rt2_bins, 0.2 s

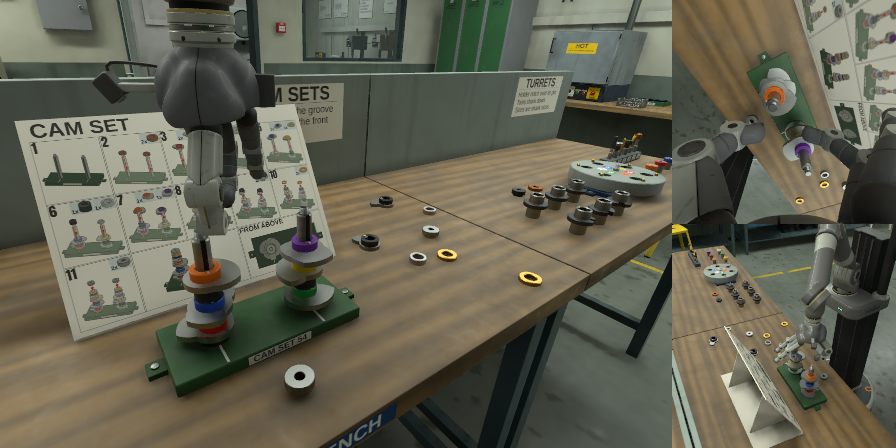R 580 340 187, 2 -1 -100, 80 -59 2, 44, tips 0 -35 158, 30 124 158, 0 33 160, -30 123 158. Camera 206 516 362, 65 -63 -43, -68 -73 3

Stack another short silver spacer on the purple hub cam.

0 123 86 140 128 128 130 181 128 128 128 128 128 128 128 128 128 128 128 127
